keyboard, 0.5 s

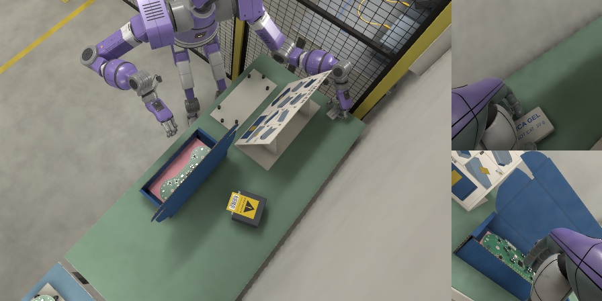R -218 1222 547, 4 94 -34, 69 -27 -67, 60, tips 15 9 124, 21 84 125, 4 84 125, -13 85 121. L 542 1348 685, -17 98 -12, -58 0 82, 25, tips 16 -19 107, 16 -74 107, 6 -44 66, -10 -41 58. Base. Camera 1349, 2 94 34, 100 -2 0

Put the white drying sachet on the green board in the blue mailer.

L> d6 r20 s6 e5 l2 x15 middle 0 0 -1
